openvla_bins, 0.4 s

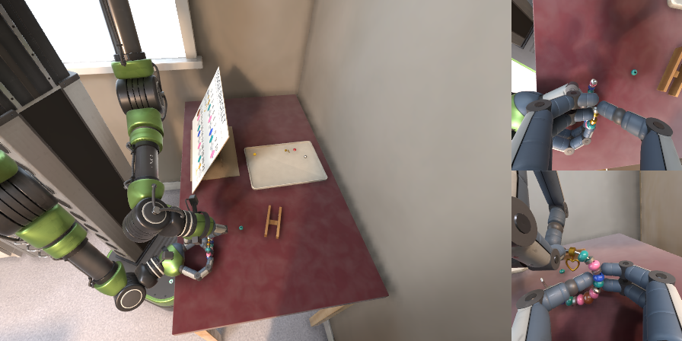R -123 250 694, 99 -5 11, 11 83 -54, 8, tips 0 -12 129, 12 13 130, -12 13 130. L -135 191 689, 10 45 89, 98 -17 -2, 0, tips 0 9 130, 12 -6 130, -12 -10 131. Base. Camera 732, 2 -64 -77

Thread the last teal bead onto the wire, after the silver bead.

128 128 128 128 128 128 17 128 127 128 128 130 129 128 130 128 128 128 128 128 128 128 0 128 128 128 128 128 128 128 128 128 128 128 128
